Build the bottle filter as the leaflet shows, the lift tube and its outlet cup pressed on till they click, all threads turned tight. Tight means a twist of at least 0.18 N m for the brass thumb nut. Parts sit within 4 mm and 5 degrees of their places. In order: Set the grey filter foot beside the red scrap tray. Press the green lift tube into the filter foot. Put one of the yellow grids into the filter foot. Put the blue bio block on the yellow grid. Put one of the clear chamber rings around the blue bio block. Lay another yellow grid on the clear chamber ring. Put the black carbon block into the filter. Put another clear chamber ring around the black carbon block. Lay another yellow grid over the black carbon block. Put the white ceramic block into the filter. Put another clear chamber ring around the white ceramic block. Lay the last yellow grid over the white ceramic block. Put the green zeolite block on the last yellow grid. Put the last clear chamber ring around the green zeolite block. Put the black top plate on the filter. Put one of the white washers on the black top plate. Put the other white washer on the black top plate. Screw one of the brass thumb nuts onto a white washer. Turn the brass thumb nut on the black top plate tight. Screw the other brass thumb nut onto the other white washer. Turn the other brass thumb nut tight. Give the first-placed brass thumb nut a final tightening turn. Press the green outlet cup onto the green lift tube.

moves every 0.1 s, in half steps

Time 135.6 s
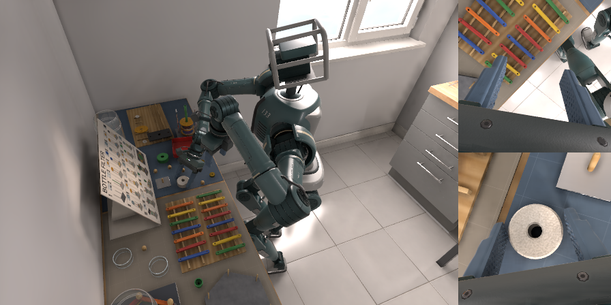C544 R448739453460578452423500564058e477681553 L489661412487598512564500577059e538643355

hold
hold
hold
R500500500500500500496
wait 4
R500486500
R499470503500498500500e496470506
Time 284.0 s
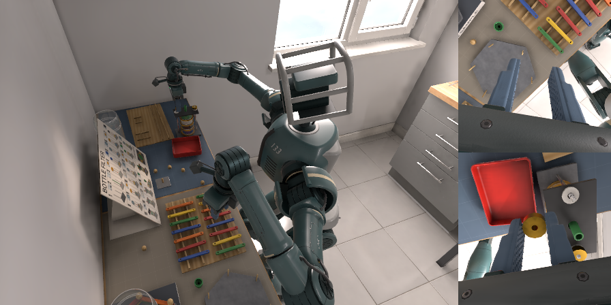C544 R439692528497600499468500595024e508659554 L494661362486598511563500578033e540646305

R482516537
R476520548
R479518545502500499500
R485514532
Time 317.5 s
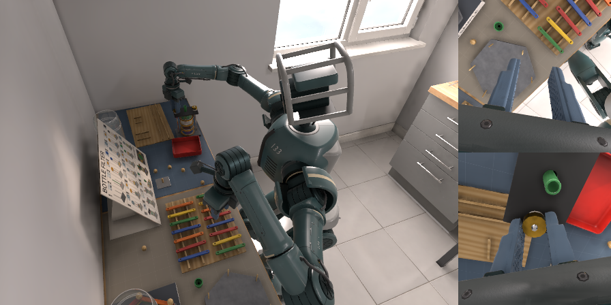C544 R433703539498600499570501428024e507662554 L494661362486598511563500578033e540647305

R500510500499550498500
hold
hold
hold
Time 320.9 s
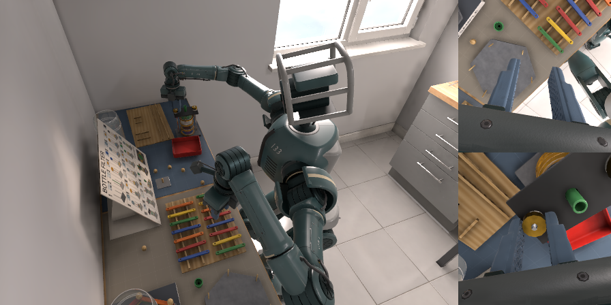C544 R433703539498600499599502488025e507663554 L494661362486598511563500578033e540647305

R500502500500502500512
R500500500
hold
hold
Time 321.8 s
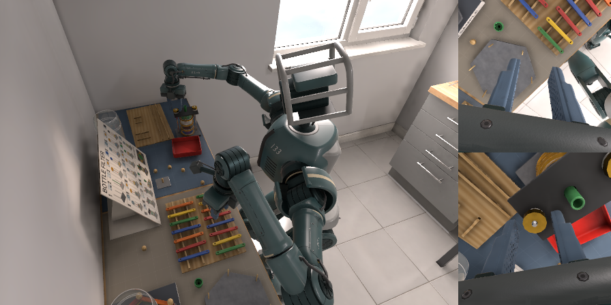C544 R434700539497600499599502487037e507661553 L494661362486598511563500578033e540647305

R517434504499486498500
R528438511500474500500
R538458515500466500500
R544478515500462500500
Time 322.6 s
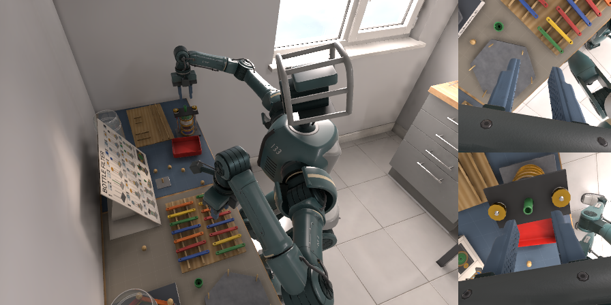C544 R448687544498600500595502532037e518658560 L494661362486598511563500578033e540647305

R542526514500464500500
R535526512500470500500
R524522508500478500500
R514514503500488500500
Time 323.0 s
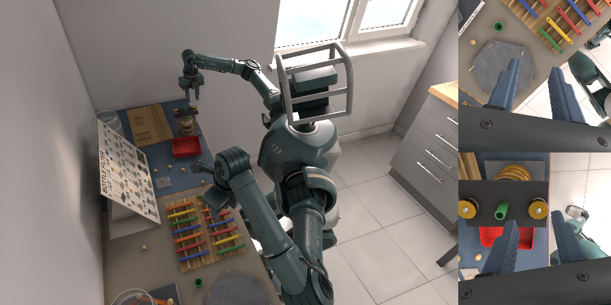C544 R455692546498600500585502552037e526661564 L494661362486598511563500578033e540647305

hold
hold
hold
R500512500
R500524500499500498500
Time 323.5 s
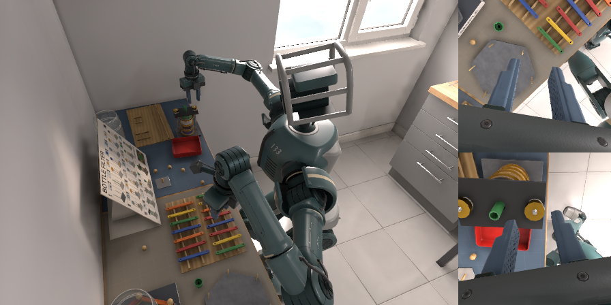C544 R456694546498600500584502554037e526662565 L494661362486598511563500578033e540647305

R500536500
R499540498
R499536498
R500528500500496500500
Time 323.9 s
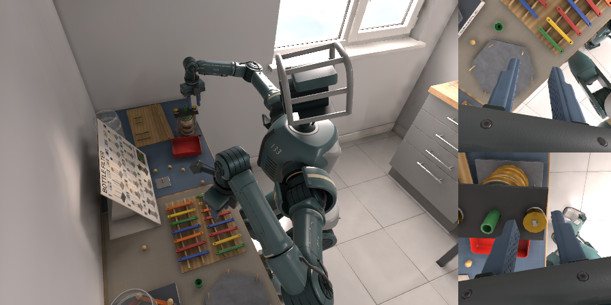C544 R456701546499600499584501554037e527664565 L494661362486598511563500578033e540647305

R500514500500474500500
R500506500500452500500
R500500500501440502500e500494500
R500500500500442500500
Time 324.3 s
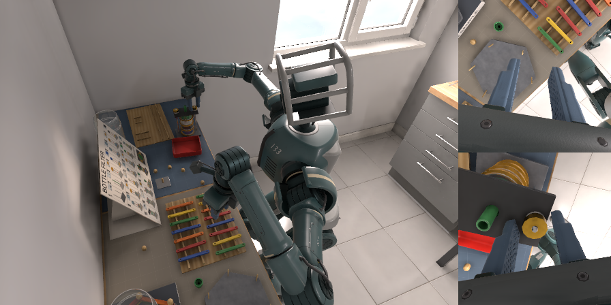C544 R456703546499600500566501576037e528664565 L494661362486598511563500578033e540647305

R500498500498464501500
R500500500500486500500
R500500500500498500500
R500500500500500500464
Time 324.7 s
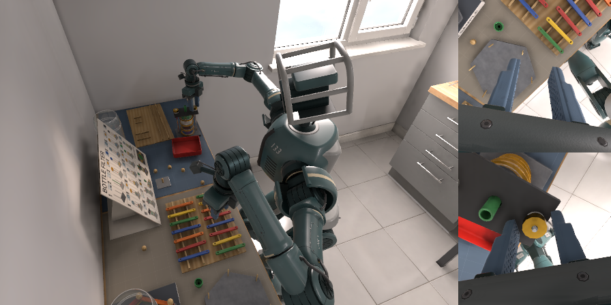C544 R456703546499600500552501585037e528663565 L494661362486598511563500578033e540646305

hold
hold
hold
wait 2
R500504500
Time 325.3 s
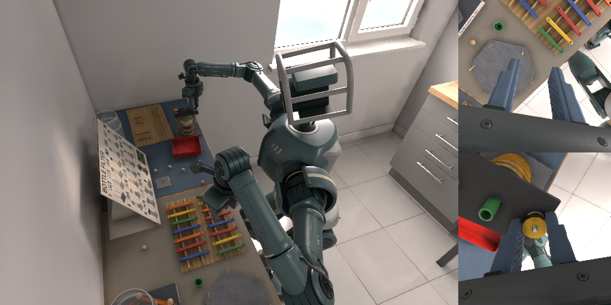C544 R456703546498600500552501585025e528663565 L494661362486598511563500578033e540646305

R500506500500506500500
R500508500500540500500
R500508500500574500500
R500510500500594500500
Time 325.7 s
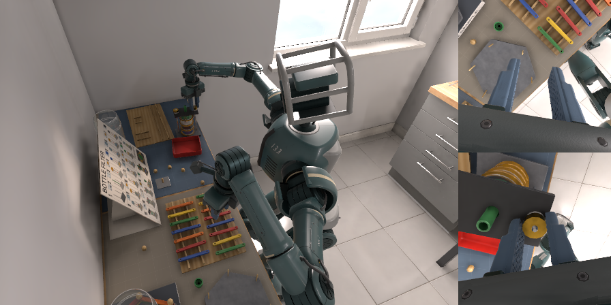C544 R456703546498600500578502563025e528664565 L494661362486598511563500578033e540646305

R500510500500600500500
R500512500500600500500
R500512500499592498500
R500512500499560498500
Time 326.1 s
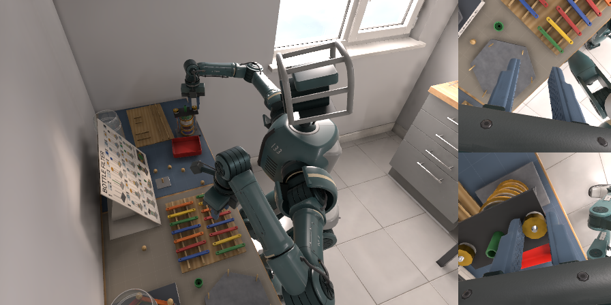C544 R456703546498600500600502503025e528664565 L494661362486598511563500578033e540646305

R500510500499526498500
hold
hold
R500510500500546500500e502494499
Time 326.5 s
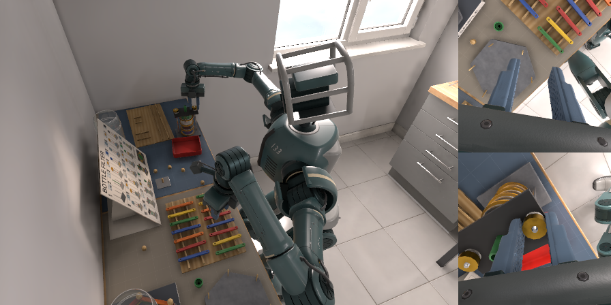C544 R456704546498600499600502495025e528664565 L494661362486598511563500578033e540646305

R500510500500584500500
R500508500500568500500
R500508500499530498500
hold
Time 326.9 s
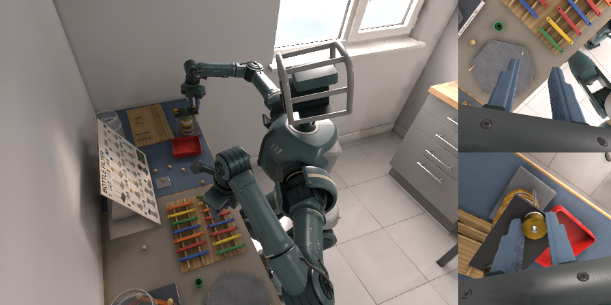C544 R456704546498600499591501459025e528664565 L494661362486598511563500578033e540647305

hold
R500504500
R500500500500502500512
hold
hold
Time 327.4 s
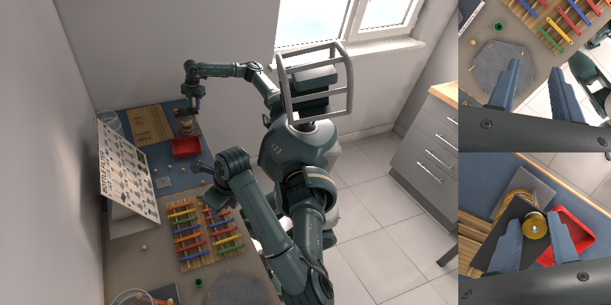C544 R456704546498600499591501458033e528664565 L494661362486598511563500578033e540647305

hold
hold
hold
R500486500 L497512497500500500512
R500470500 L493526492499500498500
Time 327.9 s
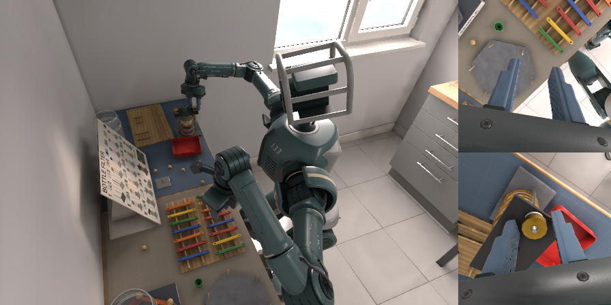C544 R456703546498600499591501458036e528663565 L494662362486598511563500578034e540647305

R501444497502496499500 L488552485497500497500
R505424496503488501500 L481574479496500495500
R512410491503478503500 L475590473496500495500
R517406489504468505500 L472596472495500493500
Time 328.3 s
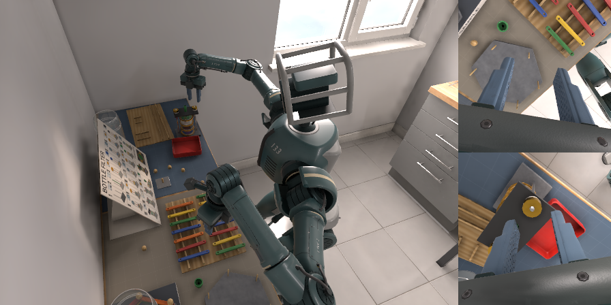C544 R457688545497600501594503465036e526660565 L490676358489599509563500578045e542653303

R520408486507464506500e499472496 L474596472495500493500
R520412486507466506500e505456496 L475594473496500495500
R520414486507466506500e513440495 L474596472494500496500
R520414486505464507500e519434493 L474598472494502496500
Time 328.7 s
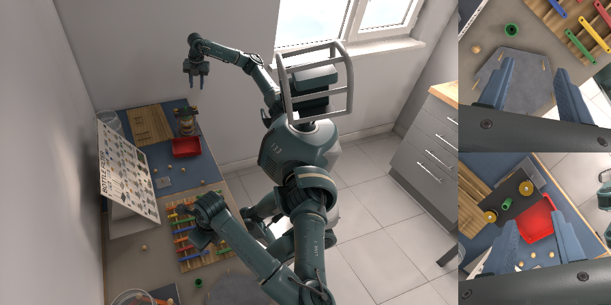C544 R462669542492600504599509490036e527651564 L485696352494600505563500578045e543658302

R520426486504464505500e520444492 L472598472496500495500
R520440486507464506500e519454493 L472600472495500493500
R520456486507464506500e518472497 L475592473495500493500
R520466486505462507500e518484502 L479586478496500495500
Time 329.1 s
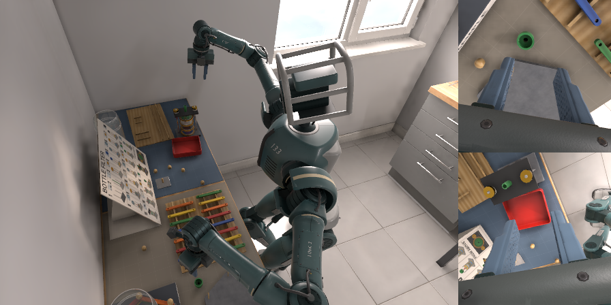C544 R466656539486599506598513517036e532642562 L479717347499600502563499578045e541662303

R520474486505462507500e517496504 L486564486497500499500
R519480484507462506500e514498503 L493542494
R519484484507464506500e515502505 L499522496
R521488483507464506500e513504506
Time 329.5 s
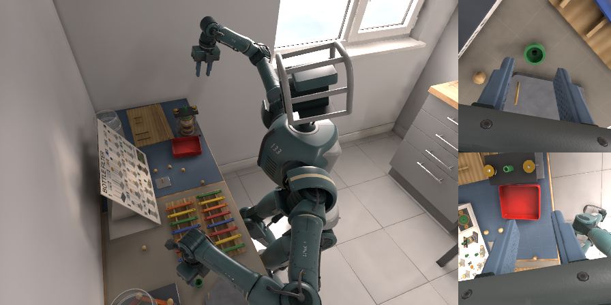C544 R471652536480598507589515544036e535641563 L477727345500600501563500578045e539663303

R522490485505464507500e514510508 L500500500
R520492486505462507500e514512508
R519494484505462507500e513510506
R521498481506462504500
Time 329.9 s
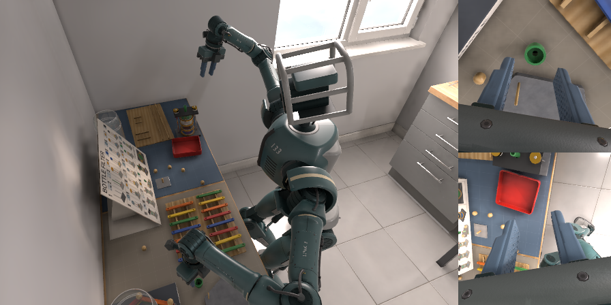C544 R475650532473596504573517567036e538643565 L477727344500600501563500578045e539663303

R521498483506464504500
R522498485507464506500
R521500483505464507500
R521500483505462507500
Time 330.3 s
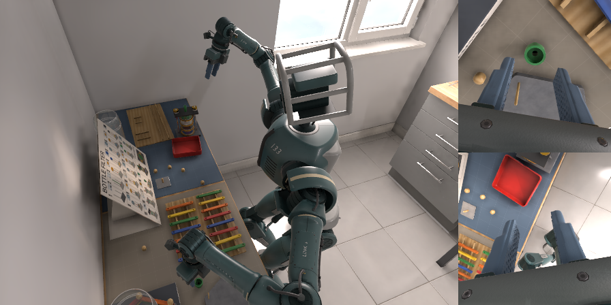C544 R480650529468595502552516584036e540646566 L477727345500600501563500578045e539663303

R521500483505462507500
R521500483507464506500
R521500481507464506500
R521498481506462504500
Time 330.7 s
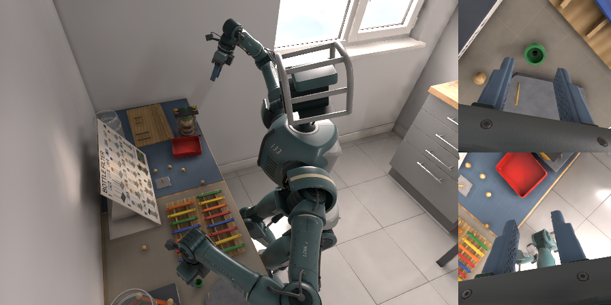C544 R484650525464593497527513596036e542649567 L477727345500600501563500578045e539663303

R521498483504462505500
R521500483505462507500
R523500482505464507500
R523500482507464506500
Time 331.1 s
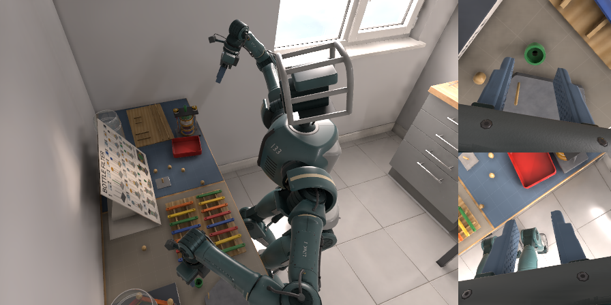C544 R489650521461592491499509600036e544652568 L477727345500600501563500578045e539663303

R523500482507462506500
R523500482507462506500
R523500482505462507500
R521500483504464505500
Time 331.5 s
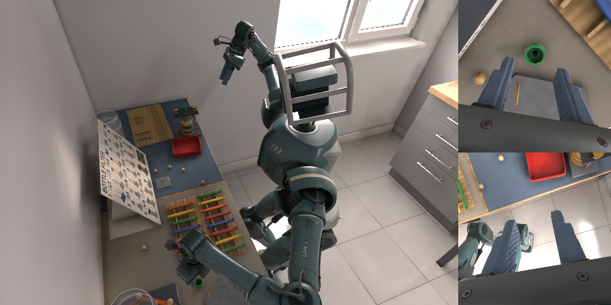C544 R493650518460591485472503596036e546654569 L477727344500600501563500578045e539663303

R518498485504470505500
R513500489503478503500
R508500493503488501500
R504500499
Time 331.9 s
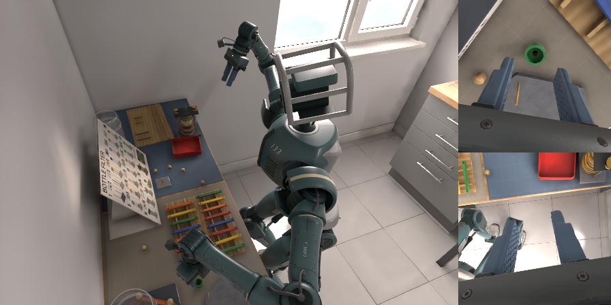C544 R496650515461590481456500590036e546655569 L477727345500600501563500578045e539663303

R500500500500498500500
hold
R500500500
hold
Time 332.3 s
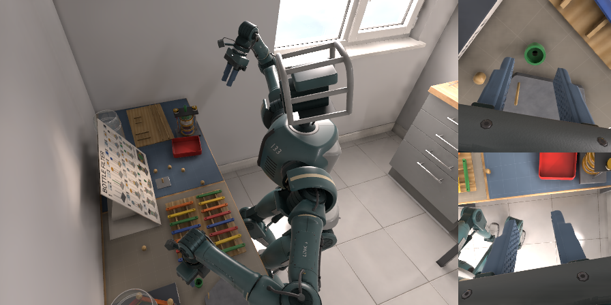C544 R496650515461590481455500590036e546655569 L477727345500600501563500578045e539663303

L500506500
L500516500
L501532502
L499544503e487500505
